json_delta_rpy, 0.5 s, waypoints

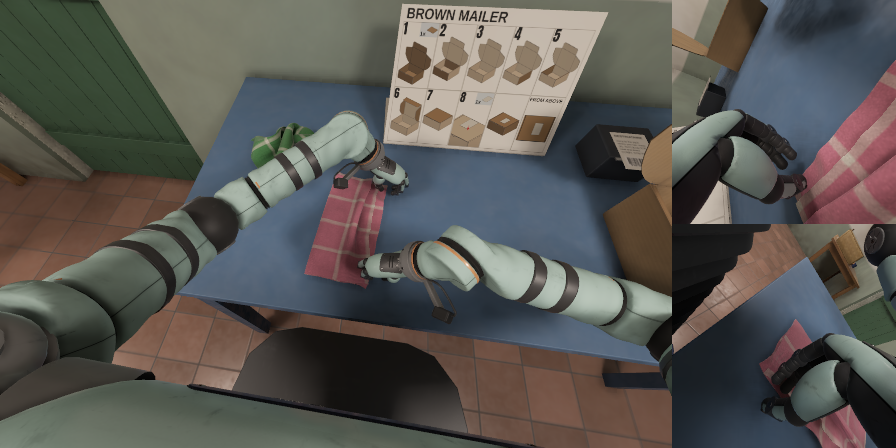R 312 -37 20, 14 -2 -99, 7 100 -1, 16, tips 13 25 105, 18 54 105, 3 54 105. L 529 -44 22, 21 -1 -98, 7 100 0, 16, tips 13 -25 104, 18 -54 105, 3 -54 105. Base. Head 9 54. Camera 122 10 562, 48 9 -87, 15 -99 -2

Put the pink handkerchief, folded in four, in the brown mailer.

{"right": {"position": {"x": 3.1, "y": -25.6, "z": 51.0}, "rotation": {"roll": 0.0, "pitch": 0.1, "yaw": 0.0}, "thumb": {"thumb_x": 0.1, "thumb_y": -0.3, "thumb_z": 0.0}, "index": {"index_x": 0.2, "index_y": -0.6, "index_z": 0.5}, "middle": {"middle_x": 0.0, "middle_y": 0.4, "middle_z": 0.5}}, "left": {"position": {"x": -2.8, "y": -13.1, "z": 49.8}, "rotation": {"roll": -0.1, "pitch": 0.0, "yaw": 0.0}, "grip": 0.21, "thumb": {"thumb_x": -0.1, "thumb_y": 0.1, "thumb_z": 0.0}, "index": {"index_x": -0.1, "index_y": -0.7, "index_z": -0.3}, "middle": {"middle_x": 0.0, "middle_y": -0.6, "middle_z": 0.6}}, "base": {"forward": 0.0, "left": -0.1, "turn_left": 0.0}}
